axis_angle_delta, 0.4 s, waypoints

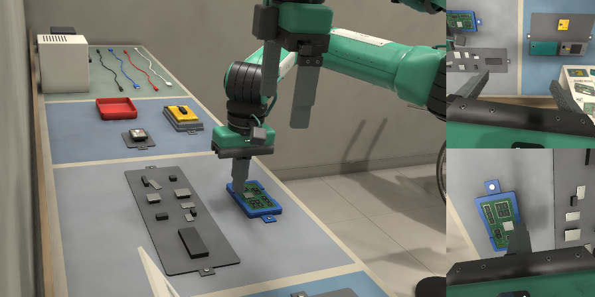R 468 -312 39, 0 0 -100, 99 16 0, 0. L 498 -61 297, 0 0 -100, 0 100 0, 110. Camera 701 462 469, -22 -89 -40, -97 21 8

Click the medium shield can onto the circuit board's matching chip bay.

right position: 8.7 1.0 0.0; rotation: 0.58 0.50 0.65 0.8; gripper: 3.4
left position: 0.0 0.1 0.0
